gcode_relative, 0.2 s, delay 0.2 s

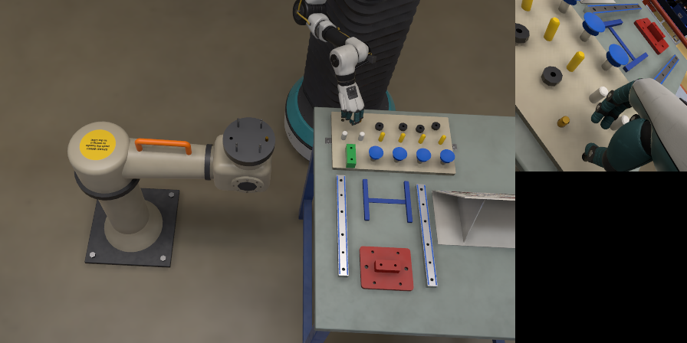R 443 -317 914, 1 0 -100, 100 -4 1, 25, tips 15 27 124, 23 67 126, 6 67 125, -10 40 66, -22 39 60. Base. Camera 1302 -1081 2524, -43 21 -88, 40 92 2

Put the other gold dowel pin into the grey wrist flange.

G91 G1 X0.6 Y3.5 Z-0.4 A0.0 B0.2 C0.7 S25.2
